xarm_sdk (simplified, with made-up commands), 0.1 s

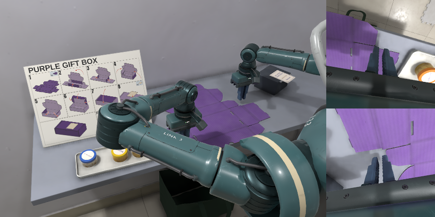R 599 -135 879, -1 0 -100, -7 100 0, 9. L 429 216 892, 0 0 -100, -4 100 0, 9. Base. Camera -182 501 1569, 74 -26 -62, -34 -94 -1
right.set_servo_cartesian([599.2, -134.6, 879.3, -179.7, -0.4, -176.1])
right.set_gripper_position(71)
left.set_servo_cartesian([429.3, 216.0, 892.1, -179.8, 0.1, -177.6])
left.set_gripper_position(71)
base.move(0.0, 0.0, 0.0)

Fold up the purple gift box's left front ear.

right.set_servo_cartesian([603.4, -135.0, 859.3, -179.7, -0.2, -176.2])
right.set_gripper_position(2)
left.set_servo_cartesian([422.1, 215.3, 863.1, -179.9, 0.1, -177.2])
left.set_gripper_position(2)
base.move(0.0, 0.2, 0.0)
